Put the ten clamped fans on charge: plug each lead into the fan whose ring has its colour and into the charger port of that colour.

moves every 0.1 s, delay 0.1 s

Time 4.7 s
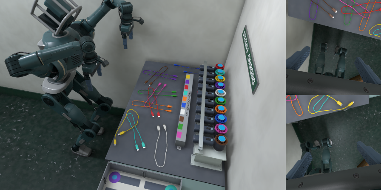C543 R435677456501600500476500403110e365633434 L474672543500600500476500403110e446631611

hold
R500498500 L500498500
R500493500e500493500 L500493500e500493500
R500486500e500486500 L500487500e500486500
R500481500e500481500 L500481500e500481500
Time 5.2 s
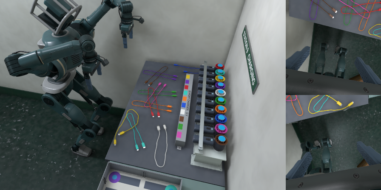C543 R436675456501600500476500403110e365632434 L474670543500600500476500403110e446630611

R500477500e500479501 L500476500e500479499
R500474500e500477501 L500474500e499478499
R500477500e500478501 L500478500e500479500
R500480500e500480500 L500480500e500479500
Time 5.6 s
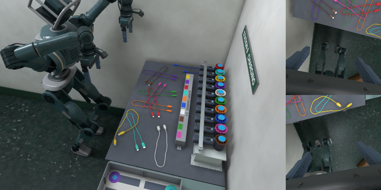C543 R435664456501600500476500403110e365620434 L474659543500600500476500403110e446618611

R500481500e500480500 L500480500e500480500
R500480500e500480500 L500480500e500480500
R500480500e500480500 L500480500e500480500
R500480500e500480500 L500480500e500480500
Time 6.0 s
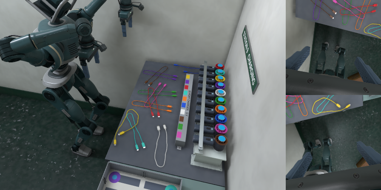C543 R436655456501600500476500403110e365612434 L474650543500600500476500403110e446609611

R500480500e500480500 L500480500e500480500
R500480500e500480500 L500480500e500480500
R500481500e500480500 L500481500e500480500
R500481500e500480500 L500481500e500480500
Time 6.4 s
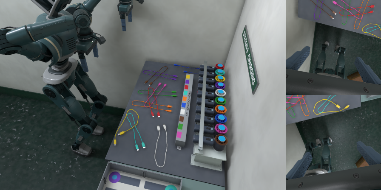C543 R436646456501600500476500403110e365603434 L474641543500600500476500403110e446601611

R500482500e500481499 L500482500e501481501
R500487500e500483498 L500487500e501482502
R500495500 L500494500e501490501
R500499500
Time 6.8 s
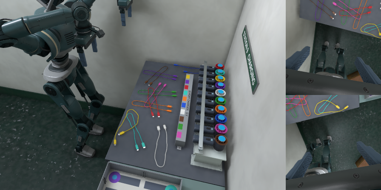C543 R435640456501600500476500403110e365597434 L474635543500600500476500403110e446594611

hold
hold
hold
hold
B502498499
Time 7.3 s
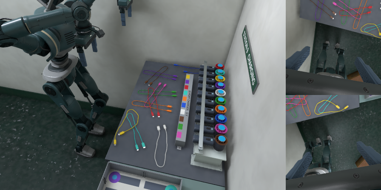C543 R435641456501600500476500403110e365596434 L474635543500600500476500403110e446594611

B506494498
B512490496
B517485493
B522480491
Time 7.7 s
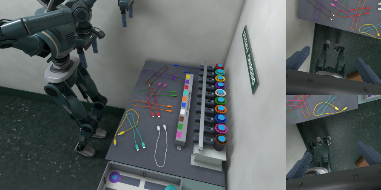C543 R437640452501600500475500403110e366596431 L476635538500600500475500403110e449594608

B526476490
B530473489
B534470487
B537467486
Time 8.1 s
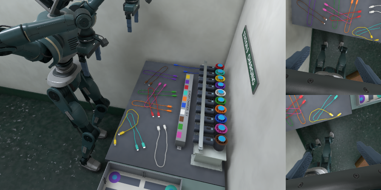C543 R444640434501600500471500404110e372596414 L486635518500600500472500404110e462594588

B539465485
B540463484
B541462484
B541462484
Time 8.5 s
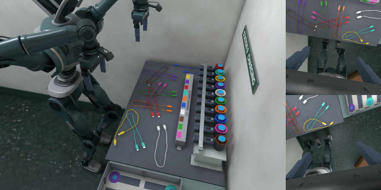C543 R450640413501600500467500405110e377596400 L496635496500600500468500405110e473594570

B541463484
B540464484
B538465485
B536467486
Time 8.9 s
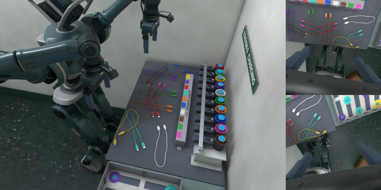C543 R457641386501600500462500407110e384596374 L508635466500600500463500407110e490594538

B534470487
B530473489
B526477490
B521481492
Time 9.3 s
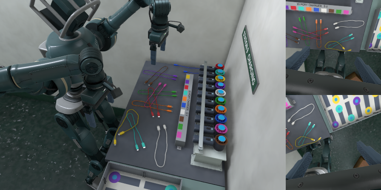C543 R462641368501600500459501409110e388596358 L515636446500600501460500409110e500594519

B516485493
B511490495
B507494497
hold
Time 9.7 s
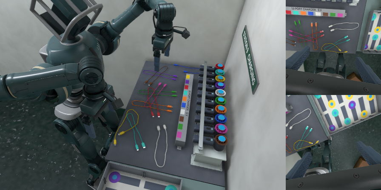C543 R463641360501600500458501409110e389596352 L517635437500600501458500409110e503594510

L500500501
hold
hold
hold
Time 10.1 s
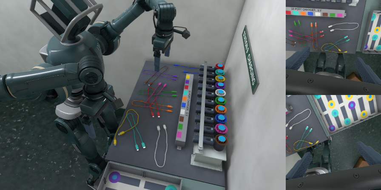C543 R463640361501600500458500409110e389596352 L517635438500600500458500409110e503594510

R499500500505499500500
R497500501510497499500
R494500501519494498500
R491499502527491498500
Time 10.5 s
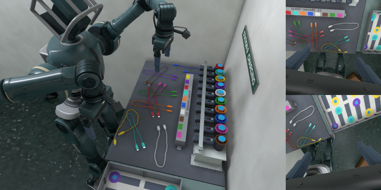C543 R461640361502599516462515409110e387601349 L517635438500600500458500409110e503594510

R491499502531489498500
R493499502530489499500
R495499502522491500500
R497499502514494500500
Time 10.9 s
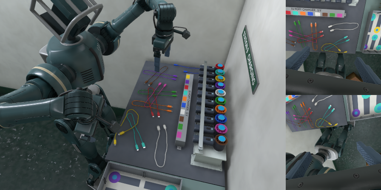C543 R458640362499584554476553418110e387611343 L517635438500600500458500409110e503594510

R498500501507497500500
R499500500
hold
hold
hold
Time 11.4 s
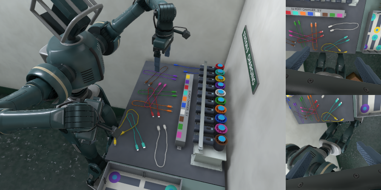C543 R458640362498580559479558421110e387612342 L517635438500600500458500409110e503594510

L498501499499500501500
L496503497498500503500
L493504494497499505500
L489505492496499507500
L486506491494499509500
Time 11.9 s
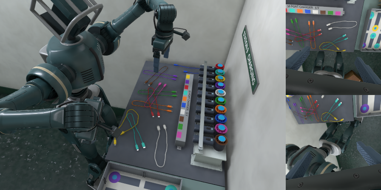C543 R458640362498581559479557421110e387612342 L515637436494600497459495409110e505596511

L483507489493498511500
L480506488492498513500e512516503
L476504487492497515500e514519504
L474502487491496518500e514520505
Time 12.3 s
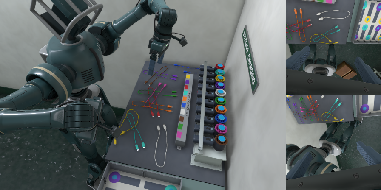C543 R458640362498581559479557421110e387612342 L508639432480597488463481409110e508600512

L472499487490495520500e513521506
L471494488490494523500e513523507
L470489489491494526500e514527507
L471484491492493528500e514529508
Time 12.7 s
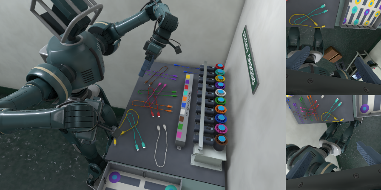C543 R458640362498581559479557421110e387612342 L494638426450582471482457411110e515612515

L473478493492492530500e512531511
L477471497493491532500e511532513
L482466501495491535500e510536514
L489462505496491537500e508537515
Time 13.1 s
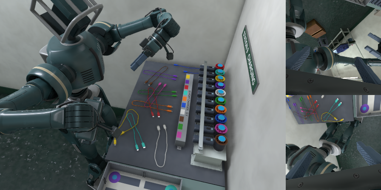C543 R458640362498581559479557421110e387612342 L483627423424548456516448416110e520626520

L496459510498492538500e505536518
L504456514499493540500e503539518
L512456518501494542500e500539521
Re501503500 L521458523502495543500e497539522
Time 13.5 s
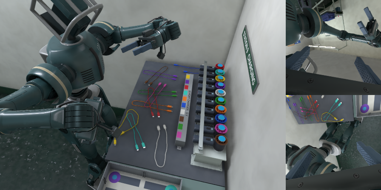C543 R458640362498581559479557421110e387612342 L483609428416499445552468421110e522642528

L529461527503496544500e494539524
L537465529504498545500e491537525
L545472530505499545500e488536525
L553479529505498546500e486534523
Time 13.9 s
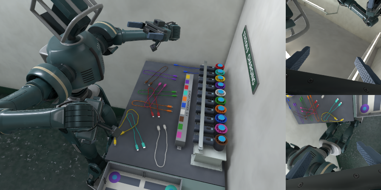C543 R458640362498581559479557421110e387612342 L497593440437452439563514424110e518658539

L561488527505497547500e483533524
L567499527505497547500e481530523
L569509528504498547500e480527522
L567520528504498548500e478524523
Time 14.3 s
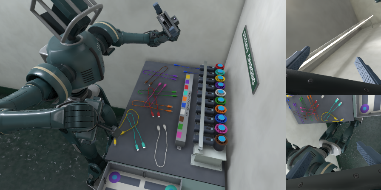C543 R458640362498581559479557421110e387612342 L524589452483429431539559430110e510670550

L562530529504499548500e476521523
L555538530504500547500e475518523
L547546529503501546500
L539551528503501546500
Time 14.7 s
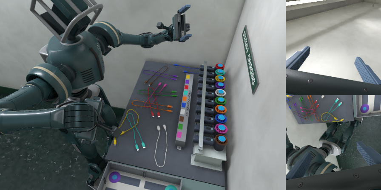C543 R458640362498581559479557421110e387612342 L548601463527438427496575434110e502676558

L529555526503500546500
L518558525503500545500e474504521
L509560524504500543500e475499521
L502558524504499540500e477495520
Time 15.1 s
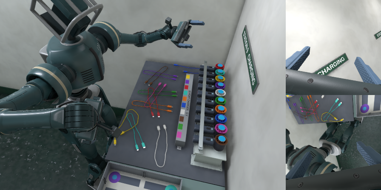C543 R458640362498581559479557421110e387612342 L561628476561478423442554439110e488678571

L497553526505496537500e479493519
L496545529505493532500e481489517
L496538531505491528500e482486517
L496533532505490525500e484484515
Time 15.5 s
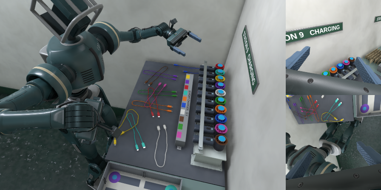C543 R458640362498581559479558421110e387612342 L560650488567518428426523437110e479674579

L494529531506490523500e487483514
L491525529506490521500e489482512
L489522526506489520500e492480510
L488520524506489519500e493480509
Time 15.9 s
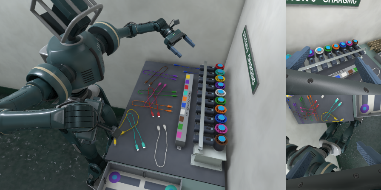C543 R458640362498580559479557421110e387612342 L556662501566547441432504427110e474667584

L487518522506490518500e495481507
L486515519506491516500e496482506
L485513517506491515500e498483505
L485512515506491514500e500484503
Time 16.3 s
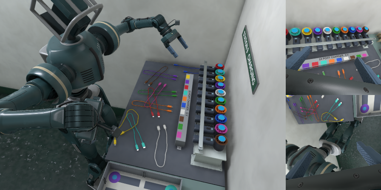C543 R458640362498581559479557421110e387612342 L551669510560566454442496418110e472661586

L486510514506491513500e500485503
L486508512506492512500e503485501
L486507510506492511500e502487502
L487505509505493510500e503489500
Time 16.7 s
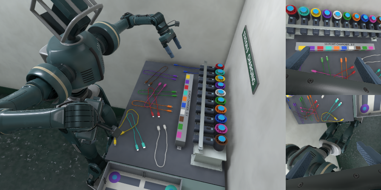C543 R458640362498581559479557421110e387612342 L544673517550582470456494410110e473654588

L487505508505494509500e503490500
L488505507505494508500e504491500
L489503505505495507500e505492499
L491502505504495506500e504494499
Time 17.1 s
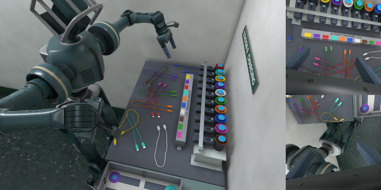C543 R458640362498581559479557421110e387612342 L539675520541589481466496406110e474650588

L492502505503496505500e503494499
L493502504503496504500
L494502503503497504500
L495501502502498503500
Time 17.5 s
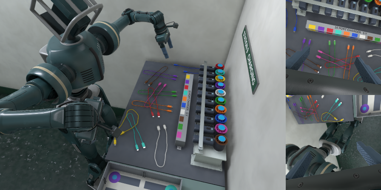C543 R458640362498581559479557421110e387612342 L535676522536593488472499404110e475648587

L496501502502498502500
L497500501
L499500500
L500500500500500501500
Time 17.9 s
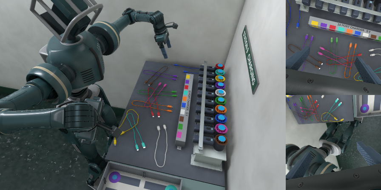C543 R458640362498581559479557421110e387612342 L534676523534594491474500403110e476648587

hold
hold
hold
L500501501500499500500
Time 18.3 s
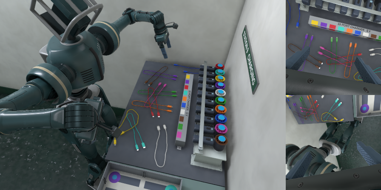C543 R458640362498581559479557421110e387612342 L534676523533594491474500403110e476648587

L501503504500497500500
L501506509500493500500
L502510515500488501500
L502515520500484502500
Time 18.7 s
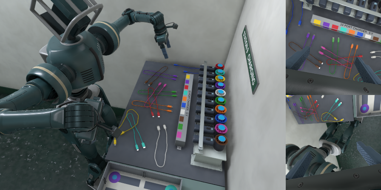C543 R458640362498581559479557421110e387612342 L534679526533594495484500401110e474649587

L502519524500480502500e490512503
L501523526500478501500e489516502
L499526526500476501500e488519502
L497530525500474502500e490522500
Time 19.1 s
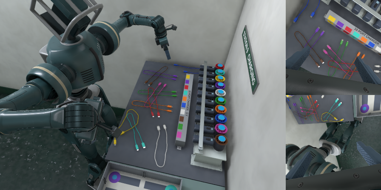C543 R458640362498581559479557421110e387612342 L535689537531595505517500401110e470655589

L495534523500473502500e492523498
L493536518500473502500e492526497
L492536513500474502500e494528495
L492535508500476501500e495528493
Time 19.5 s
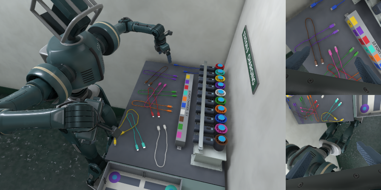C543 R458640362498581559479557421110e387612342 L532704545523596516555501416110e466666587

L491535502500478500500e496527492
L492533496500480500500e498526491
L493529493500483500500e501524489
L494525491500485499500e501522489
